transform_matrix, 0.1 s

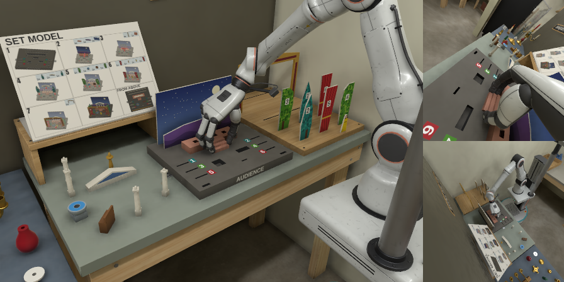R 548 206 853, 11 1 -99, -9 100 0, 55, tips 21 26 177, 34 102 178, 9 103 178, -14 60 80, -31 59 72. Base. Camera -344 761 1436, 76 -44 -48, -50 -86 1
matrix: -0.990 -0.088 0.110 0.548 -0.088 0.996 0.010 0.206 -0.110 0.000 -0.994 0.853; gripper: 0.055; thumb: 0.021 0.026 0.177; index: 0.034 0.102 0.178; middle: 0.009 0.103 0.178; ring: -0.014 0.060 0.080; little: -0.031 0.059 0.072
base: 0.000 0.000 0.000

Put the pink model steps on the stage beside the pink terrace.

matrix: -0.990 -0.088 0.110 0.548 -0.088 0.996 0.008 0.206 -0.111 -0.002 -0.994 0.852; gripper: 0.058; thumb: 0.021 0.025 0.177; index: 0.034 0.104 0.178; middle: 0.009 0.105 0.178; ring: -0.014 0.060 0.079; little: -0.030 0.059 0.072
